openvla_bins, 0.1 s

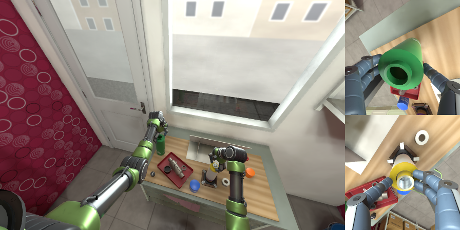R 273 321 791, 1 76 66, 49 57 -66, 38, tips 0 -28 145, 12 27 147, -12 27 147. L -97 183 953, -19 84 51, 70 -25 67, 70, tips 0 44 145, 12 -43 146, -12 -44 146. Base. Camera 982, 0 -75 -66

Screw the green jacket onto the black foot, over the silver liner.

128 126 125 129 127 129 81 128 126 128 128 129 128 128 128 128 128 128 128 128 128 128 112 128 128 128 128 128 128 128 128 128 128 128 128
